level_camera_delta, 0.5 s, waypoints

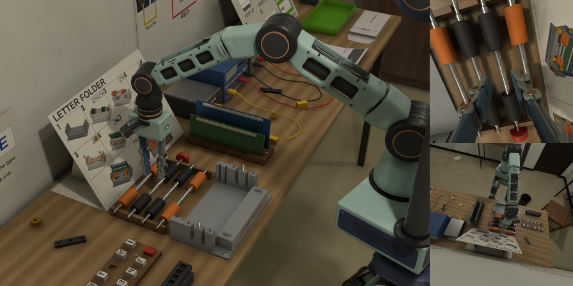R -167 1057 1349, 0 100 0, -89 0 46, 33. Base. Camera 1150, 0 58 81, 100 0 0

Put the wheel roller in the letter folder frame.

R502555505500500500501
